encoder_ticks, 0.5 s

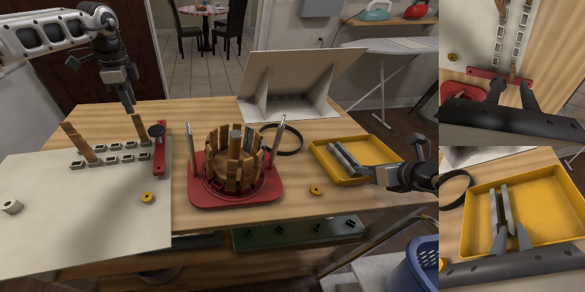R joints 69 78 -98 98 -117 19 23, 510 -389 25, 68 18 -71, 25 -97 -1, 22. L joints 100 40 -101 62 -81 90 -51, 564 310 173, 0 0 -100, 96 29 1, 36. Torso joints 475. Base. Head 5 44. Camera 122 8 462, 71 7 -70, 10 -100 0
2838,2932,932,3166,721,2268,2309,22,3191,2500,898,2755,1124,3070,1462,36,475,0,0,2048,2110,2550

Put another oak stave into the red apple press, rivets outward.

2838,2932,932,3166,722,2268,2309,22,3148,2493,893,2746,1114,3032,1459,36,475,0,0,2048,2112,2550
